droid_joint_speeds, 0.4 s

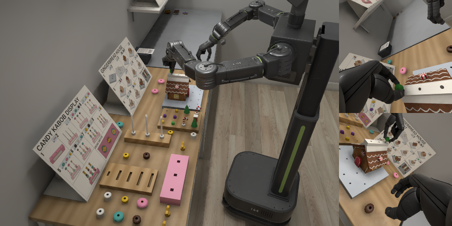R joints 89 51 -99 119 56 -55 52, 499 -118 163, 0 0 -100, 88 47 0, 30, tips 13 18 104, 20 60 105, 6 61 105, -8 34 55, -18 33 50. L joints 81 38 -83 84 82 -54 0, 612 106 181, 0 1 -100, -69 73 0, 5, tips 13 -27 105, 14 -51 105, 5 -37 53, -8 -35 47, -18 -35 43. Torso joints 737. Base. Camera 37 1373 969, 33 -71 -62, -91 -41 -1

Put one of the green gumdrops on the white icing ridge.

[0.00, 0.00, 0.00, 0.00, 0.00, 0.00, 0.00, 0.63, 0.000, 0.000, 0.000, 0.000, 0.000, 0.000, 0.000, 0.000, 0.000, 0.000, 0.000, 0.000, 0.000, 0.000, 0.000, -0.04, 0.00, -0.01, -0.01, -0.02, 0.04, -0.01, 1.00, 0.000, 0.000, 0.000, 0.000, 0.000, 0.000, 0.000, 0.000, 0.000, 0.000, 0.000, 0.000, 0.000, 0.000, 0.000, 0.000, 0.000, 0.000, 0.000]
